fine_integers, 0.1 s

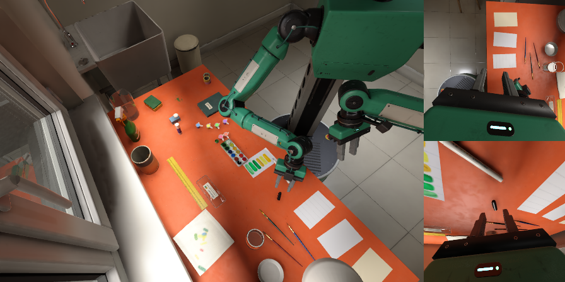R 555 -190 63, 41 -9 -91, 18 98 -1, 40. L 496 -33 295, 36 26 -90, 57 -82 0, 37. Camera 904 -344 970, -49 -18 -85, -20 98 -8
55517,-19001,6293,2467,26949,-683,3967,49636,-3292,29541,-27951,-8815,-6534,3695

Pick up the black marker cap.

56522,-19165,3178,2357,26949,-629,3967,49639,-3301,29535,-27952,-8813,-6535,3695
